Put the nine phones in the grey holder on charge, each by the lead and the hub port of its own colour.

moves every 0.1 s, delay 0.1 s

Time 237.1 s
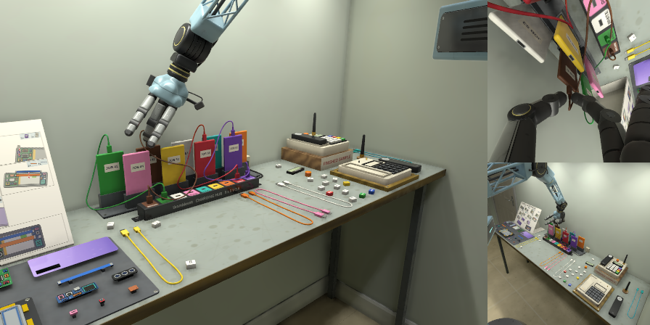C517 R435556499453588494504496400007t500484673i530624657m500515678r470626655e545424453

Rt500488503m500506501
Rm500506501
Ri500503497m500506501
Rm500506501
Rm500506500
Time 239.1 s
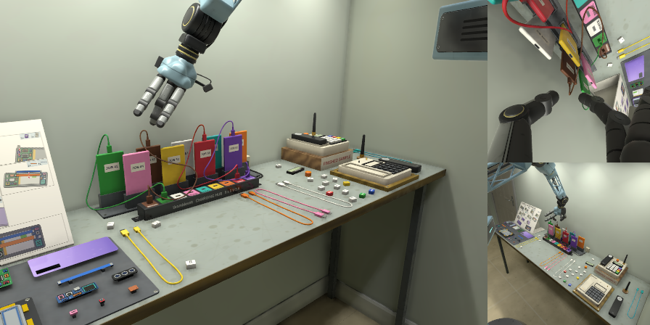C517 R441544500453588494504496400036t500470676i530627654m500529678r470626655e551411454

R514493500498502498500t500487492m500513492e502489496
R527487500497505495500t500493487m500506487
R541482501495509491500t500503484m500496485
R551485501493513488500t500508489m500492490
R555500502492516485500m500491495
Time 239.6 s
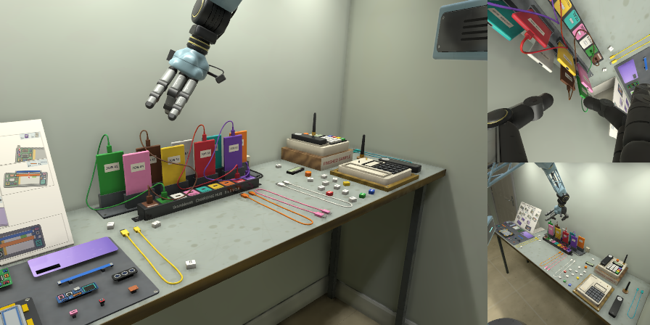C517 R454539500460592494494490401049t500462662i530619662m500535663r470625657e553403451

R555519502492518483500m500490499e489497484
R550535501493520483500t500503500m500489500e480511484
R544544501495521484500t500503501m500495500
R540549501498521485500t500505502m500495500
R539553501500520487500t500506501
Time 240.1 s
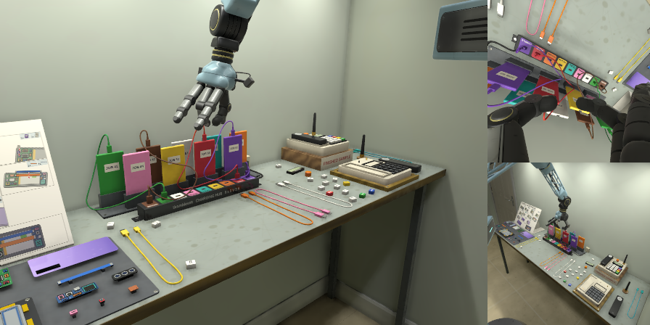C517 R480553500484598492457486411029t500470658i530619662m500522660r470625657e548402444

R537554500501518490500m500497500
R536554500502516492500t500504500e483532498
R534552501502511495500t500504499e488531503
R529550500501506497500t500500499m500498499e494530509
R519543501t500503498i500503497m500494497r500497503e497528510
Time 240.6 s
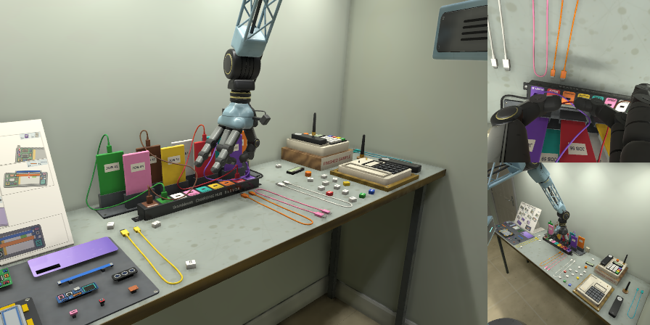C517 R499581501496600496433495426020t500476658i530619662m500519660r470625657e540417444

R509535501t500502500i500505495m500501500r500500499
R503520500t500503499i500505496m500497499r500499501
Rt500501501m500503502r500502498
Rm500502501
Ri500504496r500503497
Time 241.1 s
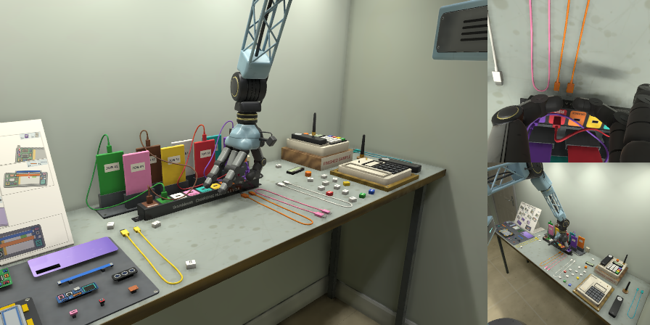C517 R503593501497600497432496427015t500478657i530621660m500517659r470622660e539427448

Rr500503497
hold
R500501499t500499500i500504496m500502500
R500508497
R500516495500499500500m500501500
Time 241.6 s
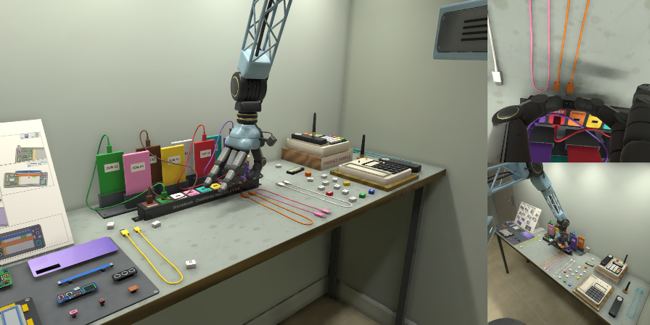C517 R503593501497600497432496427018t500478658i530621660m500520660r470622659e539427448

R501519496500498500500
R500517497
R501514498
R500511499
R500508500
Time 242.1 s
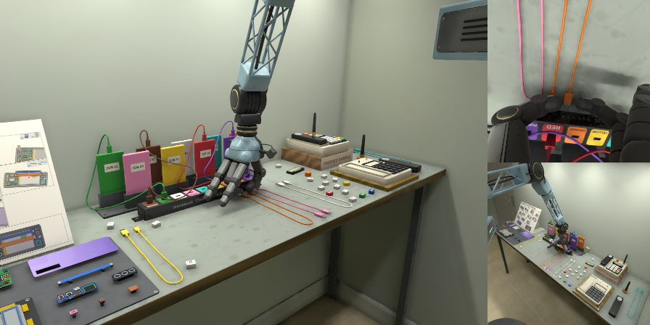C517 R503602499497600497434496425020t500477658i530621660m500520660r470622659e538434449

R500507500
hold
R501505499
Rt500497503
Rt500497504
Rt500496504
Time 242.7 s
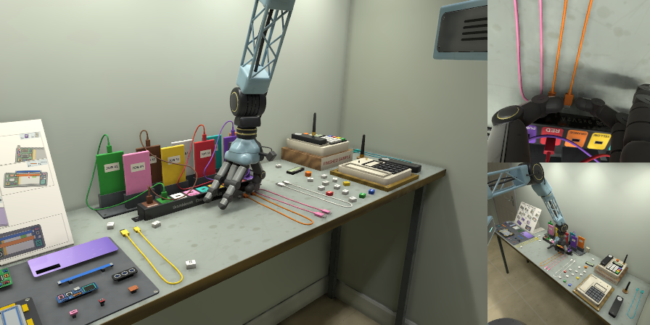C517 R503603499497600497434496425017t500480655i530621660m500520660r470622659e538436449

Rt500498503i500503497m500498500r500502498
Rt500502503m500495500
hold
Rt500502502m500495500r500503497
Rt500496502m500499500
Rt500499501i500503498m500494497r500502498
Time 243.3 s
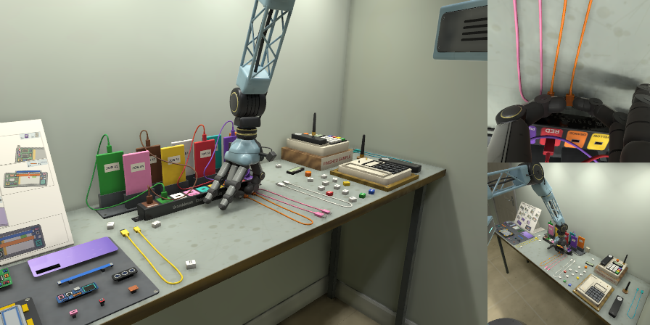C517 R503603499497600497434496425009t500484656i530621661m500517660r470621660e538436449

Rt500501500i500499500m500493496r500499501
Rt500499501i500498502m500496498r500498501
R501502500t500501501i500495504m500496499r500499501
R500500500i500493505m500495498r500499501
R500495501t500502500i500495504m500494498r500495503
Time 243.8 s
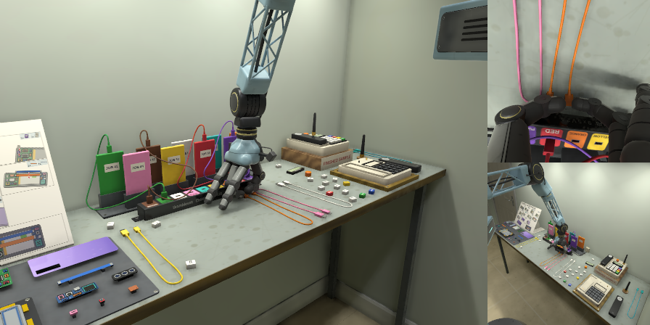C517 R503603499497600497434496425008t500483656i530619662m500515659r470619662e538436449

R500485500t500503499i500495504m500493497r500497502
R500474497500501501500t500505498i500495504m500493497r500497502e501476493
R500465487501502503500i500497502m500492497r500493504
R496462476502504506500t500506497m500491496r500492505
R486471467503506509500t500507496i500499500m500490495r500492505
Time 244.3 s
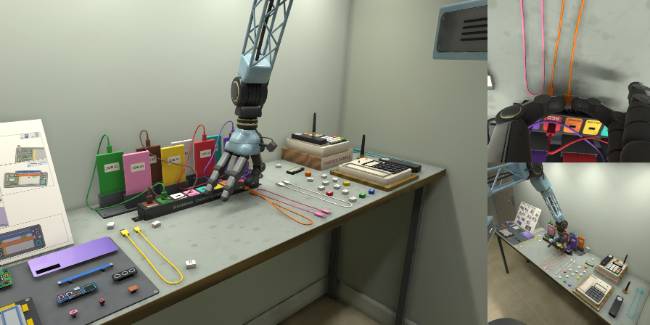C517 R502596498496600497433495426008t500483657i530611668m500514660r470615665e539426447

R475486468503508510500t500508496i500497502m500489495r500493504
R466500494502507509500i500495503m500488494r500493504
R462509523502505508500t500509495i500494504m500487493r500494503
R468514534501503505500i500495503m500486492r500495503e495531510
R479517526t500509495i500495503r500495503
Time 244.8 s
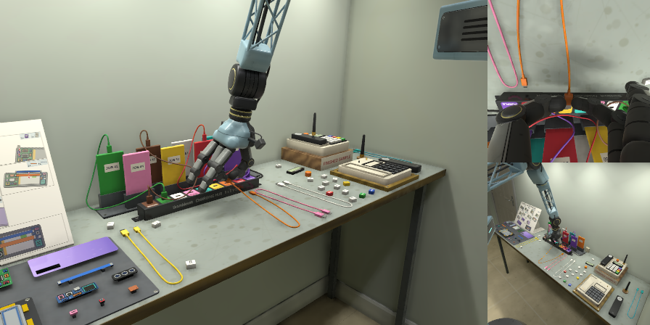C517 R488588491480598504426488434007t500484657i530606671m500514661r470602673e542418448

R492516508t500508496m500485492r500496502
R504514497
R507508495i500498501m500486492r500497501
hold
Rt500507497i500498501m500487493
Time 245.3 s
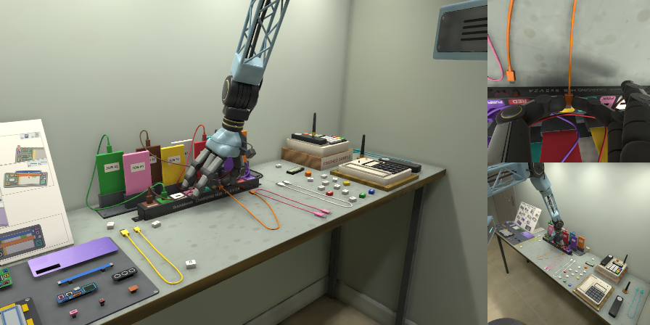C517 R484594496478597504425486435007t500484657i530601674m500514661r470596676e541427449

hold
Ri500498501
R500502500m500488493
Rt500506497m500489494
Rt500502499i500500499m500495498
Rt500499500i500501500m500500501
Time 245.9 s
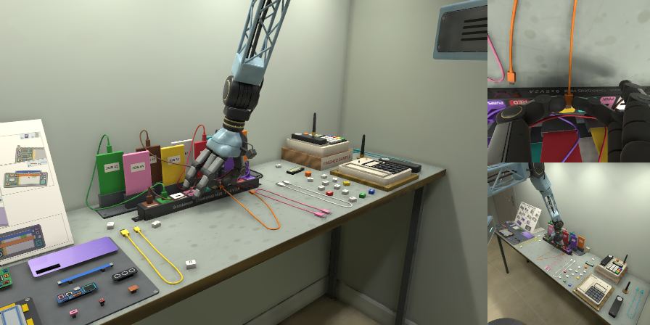C517 R484594496478597505425486435007t500484657i530599675m500514661r470595676e541427450

Rm500501500
Rt500499500
Rt500498500m500502500
Rt500497500m500503500
Rt500494500i500505496m500508500r500507497
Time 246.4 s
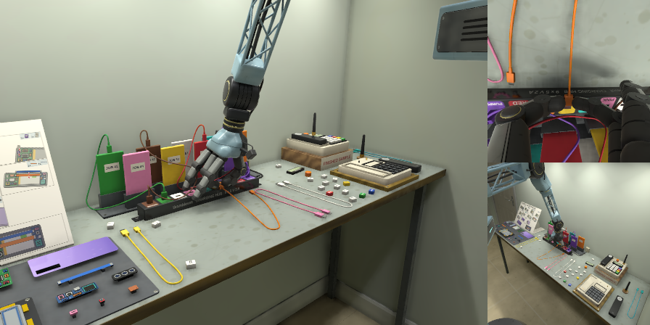C517 R484595495478597505425486435010t500482657i530600675m500515661r470595676e541427450

R500499500i500515490m500507499r500518490
Ri500517488m500504499r500520488
Ri500516489r500518488
Ri500511491r500513491
Ri500507494r500509493
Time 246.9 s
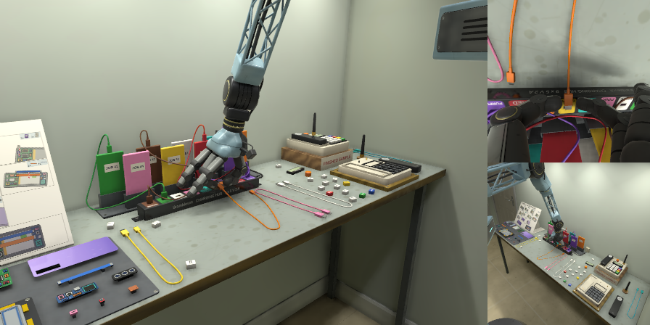C517 R484595495478597504426486435022t500477657i530619662m500522660r470617663e541427450

Ri500503497r500505496
Ri500503497
Ri500503497
R501498500i500503497
R501494500i500503497
R500488500i500506494
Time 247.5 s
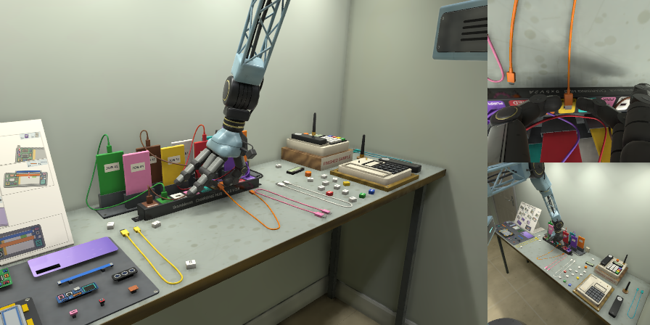C517 R485594496478597505426486435023t500476657i530618663m500522660r470624657e541427450

R502483498504501502500i500507494
R504479495510501504500
R508481491512501505500i500505496
R509485490511501504500i500503497
R507492494i500501499
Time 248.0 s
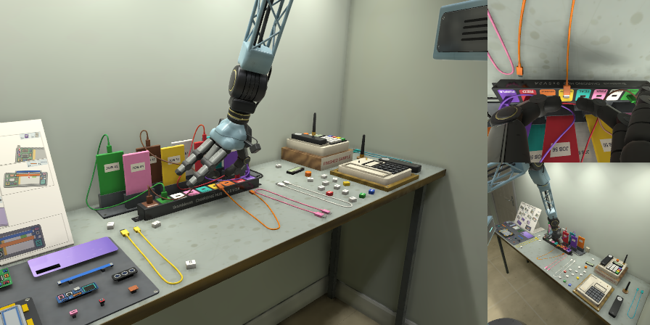C517 R486586494473595515425490434023t500476657i530624658m500522660r470624657e545416450

R502497497502500501500
hold
hold
Rt500501505i500502498m500496501r500503497
Rt500504505
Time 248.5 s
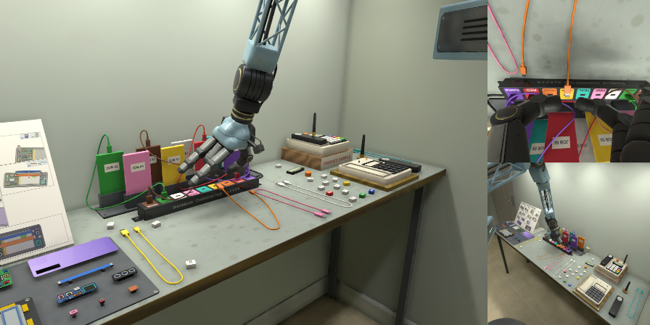C517 R487584492471594521425492434023t500476658i530625657m500522660r470624657e547413452

Ri500501499m500496501r500503497
Rt500503502m500496501r500503497
Rt500501502m500496501
Rm500496501r500503497
Rm500497501r500503497
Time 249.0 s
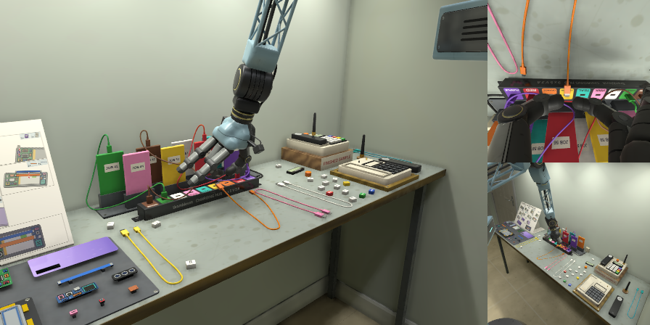C517 R487584492471594521425492434013t500479663i530626655m500516662r470626655e547413451

Rt500500502m500499502
hold
Rt500499501m500501502r500501499
Rt500499501m500502502
Rm500502502
R500500499501500500500m500502502
R502504497506501500500m500502502
R504507495511503501500m500502502
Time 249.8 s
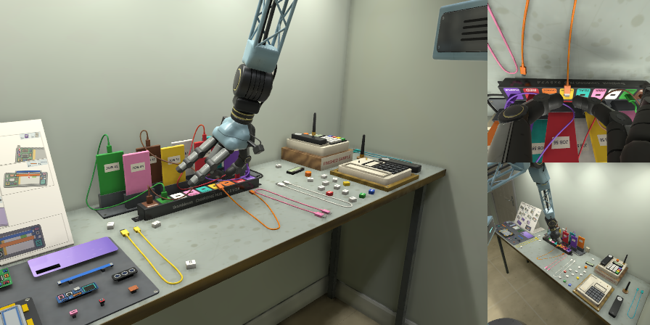C517 R487584492471593521425492434015t500478666i530626655m500516666r470629653e547413451

R505510493516504503500m500502502
R505510493519503505500m500502502e487516492
R506511493520501509500m500502502e485524493
R505511493519499514500m500502502e484529493
R504512495517497517500m500502502e489536502
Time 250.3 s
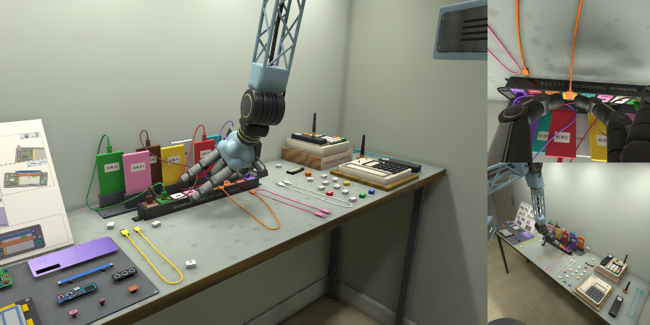C517 R489589490464580549422504437018t500478666i530626656m500520670r470629653e542420448

R502513497513496518500m500502502e496540511
R500513500509496514500t500499501m500502502e502537516
R498512503505497508500t500498503m500502502e501527510
R497508504t500496504m500502502
Rt500495505m500502502
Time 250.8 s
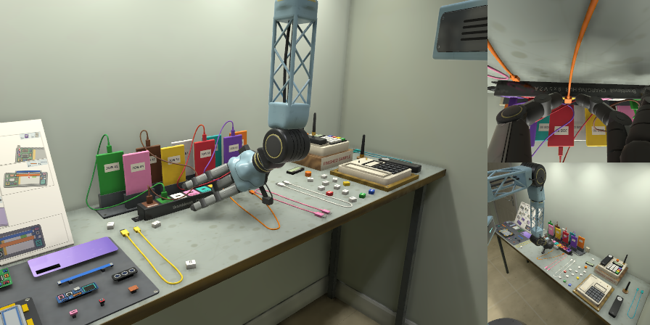C517 R489595490446561558425497433024t500476669i530626656m500523673r470629653e540436452

Rt500495504m500502502
Rt500495504m500502502
Rt500495503m500503502
Rt500497502m500503502
Rt500500501m500498501
Rt500505502m500496501
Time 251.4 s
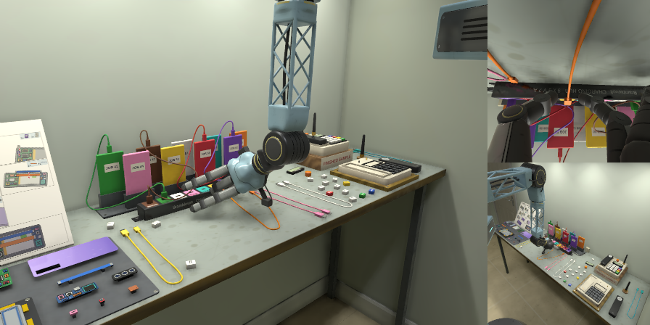C517 R489595490446560558426497433037t500468676i530626656m500528677r470629653e539438452

Rt500506502m500496501
Rt500507501m500496501
Rt500509500m500496501
Rt500510499m500496501
Rt500510499m500496501
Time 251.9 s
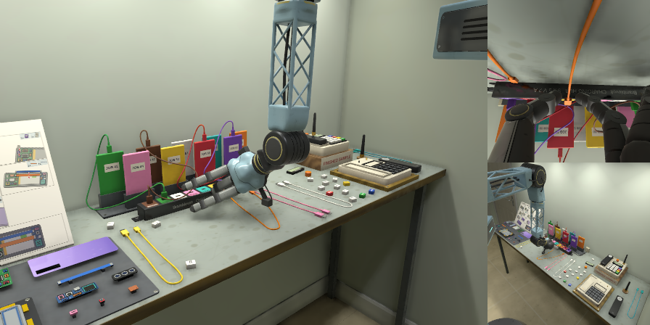C517 R489595490446560558426497433024t500475677i530626656m500523678r470629653e539438452

Rt500510498m500495500
Rt500508498m500494499
Rm500494499
Rm500494499
Rm500494499
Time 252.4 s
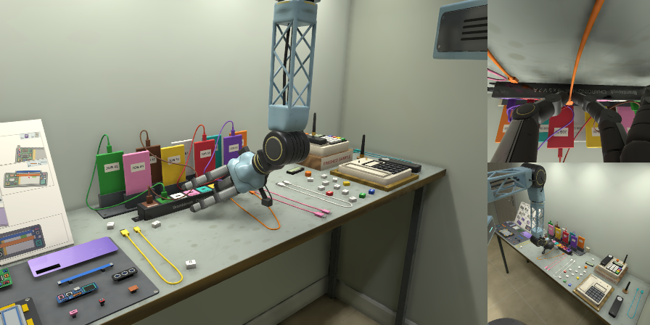C517 R489595490446560558426497433003t500488675i530626656m500515678r470629653e539438452

Rt500502500m500493499
Rt500504500m500493498
R503496496497501498500t500506499m500492497
R508492490492501494500t500507498m500491496
R509489489488501489500t500507497e511464502
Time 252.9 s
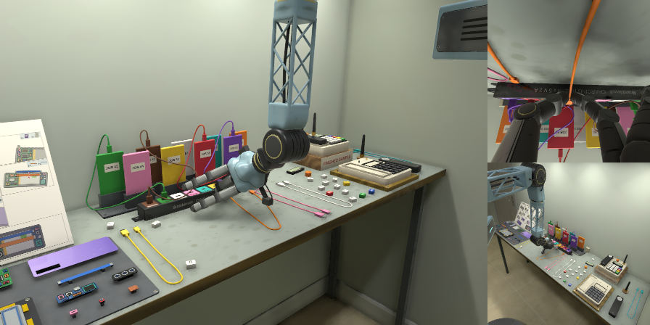C517 R490595489447563557425497434001t500489676i530626656m500513679r470629653e540437452

R506491493485501486500m500491497e513464503
R503494496483500485500e509466497
R501494497482500485500
R501494497482501485500
R499495500483501485500
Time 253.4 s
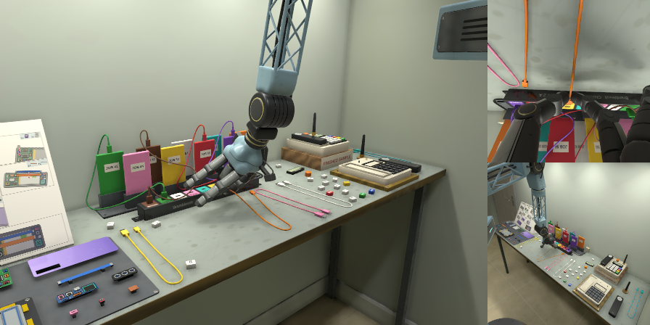C517 R493592485466587537424498435001t500489676i530626656m500513679r470629653e544420450

R497497502483500486500
R495497502483500486500
R496497502484501486500e480511475
R495497503484501486500e486518488
R494499506483500485500e494526505
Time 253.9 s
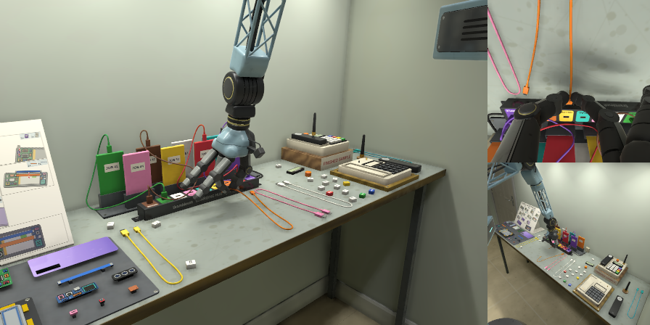C517 R492590485490599510423499436001t500489676i530626656m500513679r470629653e536418437

R494501507483500485500e499534517
R494501508485500486500e504535522
R494500508489500490500e506531522
R495499508497500497500
R496498508508500507500
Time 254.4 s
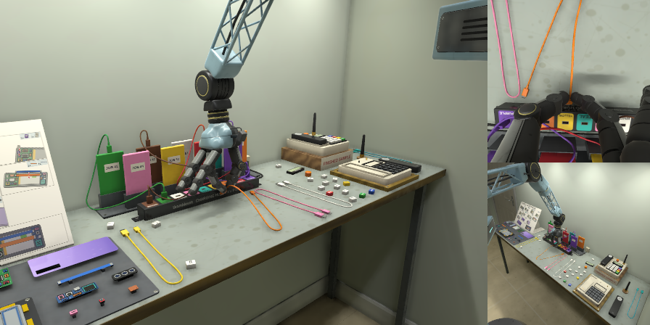C517 R490590489512598486423500436001t500489676i530626656m500513679r470629653e535433444

R496496504516500514500
R496494503519500516500
R498495504519500516500
R499497503519500516500
R500498502520500515500
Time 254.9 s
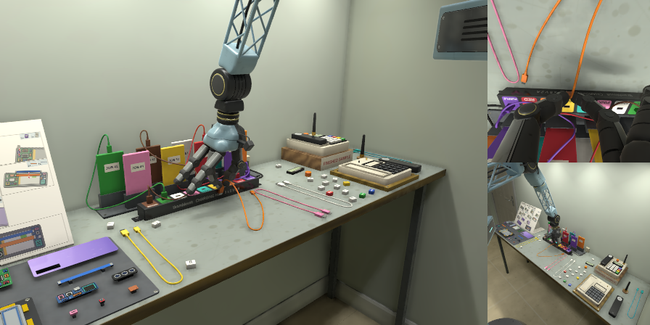C517 R487589492488598513423500436001t500489676i530626656m500513679r470629653e536422441

R499498501520500515500
R499500500518500514500
R501500500516500513500
R502498500511500509500
R501495498
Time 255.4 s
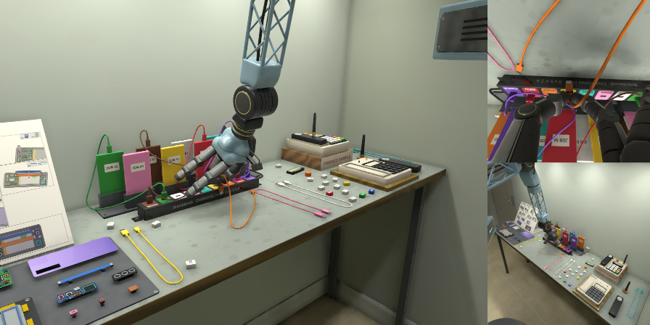C517 R486588493467586540423500436001t500489676i530626656m500513679r470629653e535419437

R502490497499500499500
R504485495495500495500
R505483495492500493500
R505485495491500493500
R503491497493500495500
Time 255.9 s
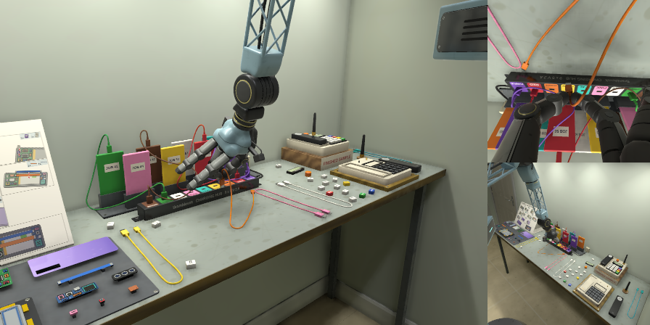C517 R488582491470588537423500436001t500489676i530626656m500513679r470629653e536413435

hold
hold
R500500500
R501498500
R507488501
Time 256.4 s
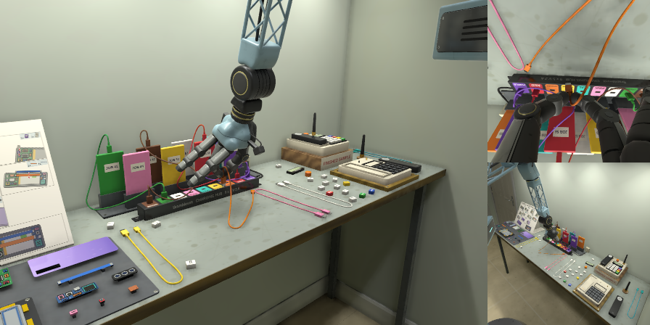C517 R488581490473591533423500436001t500489676i530626656m500513679r470629653e538410435

R514475502
R521461503499500499500
R525452504
R527444505498500498500
R527438504497500497500
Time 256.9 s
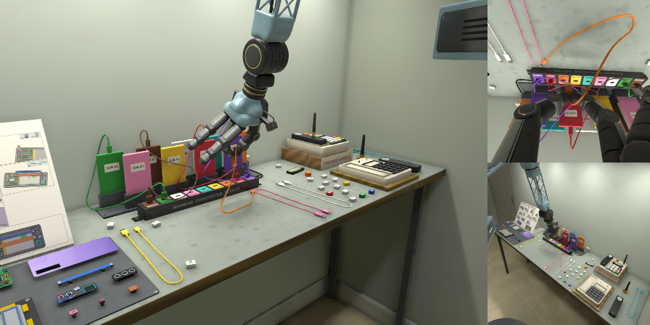C517 R497563491474591532423500436001t500489676i530626656m500513679r470629653e546396435

R525433504496500497500
R521431502496500497500
R517429502495500496500e535452474
R513428502494500495500
R510428501494500495500
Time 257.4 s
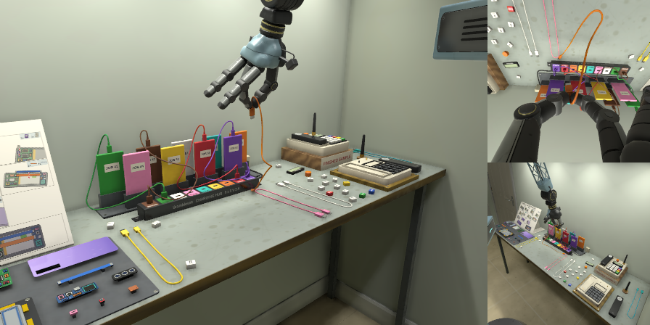C517 R509528493478594526423500436001t500489676i530626656m500513679r470629653e565369428

R509428501494501495500
R509428498494501495500
R511429493494500494500e529473472
R515433483494500494500e530475471
R519438473494500495500e533475470
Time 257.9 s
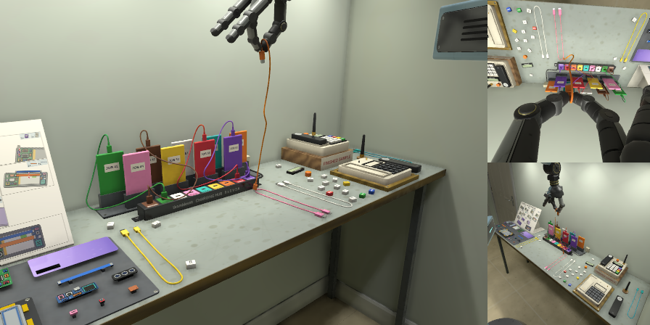C517 R514491491486598516423500436001t500489676i530626656m500513679r470629653e582351414

R525450461494500495500
R529462450494500495500
R531478442494501495500
R532490438494500495500
R532502436495500495500
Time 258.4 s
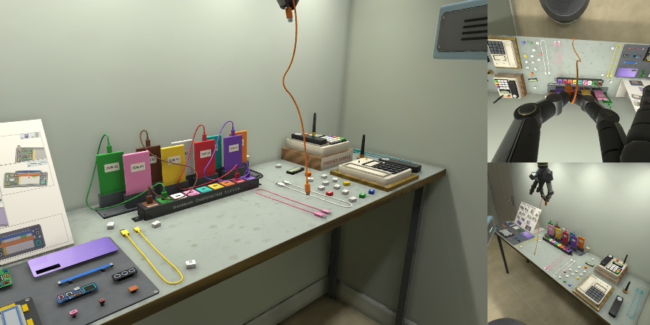C517 R529471467493599507423499436001t500489676i530626656m500513679r470629653e603339398

R532509437495500495500
R531518439496500496500
R530528443496500497500
R524544456
R516557472
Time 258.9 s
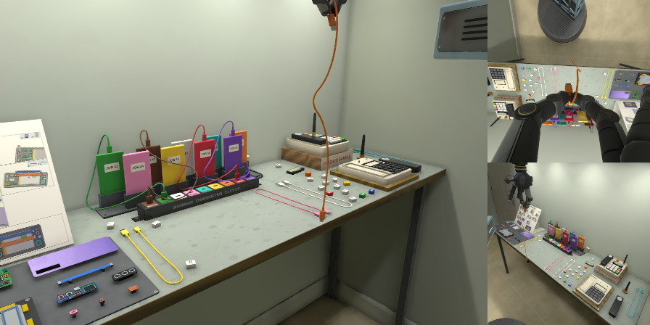C517 R545480436499600501423500436001t500489676i530626656m500513679r470629653e618334388

R502560493e453512514
R491556510500501500500
R483550523501501502500
R477544534502502503500
R471540542502502504500
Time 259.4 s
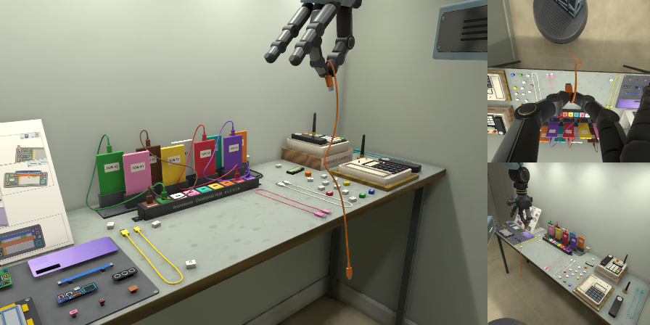C517 R544507436499600501422500437001t500489676i530626656m500513679r470629653e596341396

R466538546503502505500
R464538548504502506500
R465540548505503507500
R466543547505503507500
R467546545505503507500
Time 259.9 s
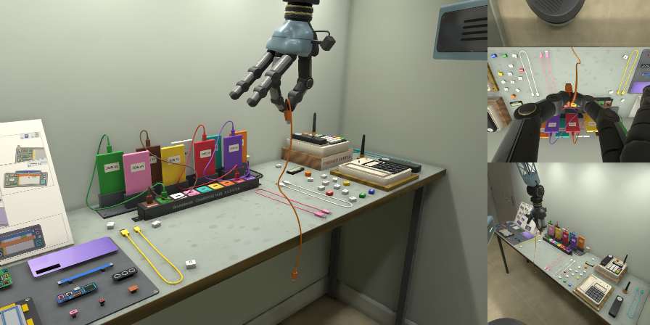C517 R525531461491599507420497441001t500489676i530626656m500513679r470629653e574357416

R468548543504503507500
R471550541504503507500
R472552540504503507500
R471554539504502506500
R472553538504502505500
